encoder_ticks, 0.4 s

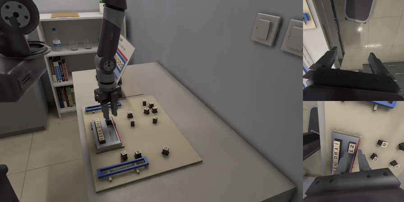R joints 64 44 43 110 0 -16 78, 161 -396 893, 0 0 -100, 62 -78 0, 28. L joints -35 20 42 93 0 24 35, 350 -16 1031, 0 0 -100, 0 100 0, 94. Torso joints 873. Base. Camera -559 -495 1381, 86 -8 -51, -9 -100 2
2778,2544,2535,3294,2044,1868,2930,28,1648,2278,2531,3108,2048,2324,2448,94,873,0,0,2048

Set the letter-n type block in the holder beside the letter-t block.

2772,2552,2515,3262,2053,1913,2408,28,1648,2278,2531,3108,2048,2324,2447,94,873,0,0,2048
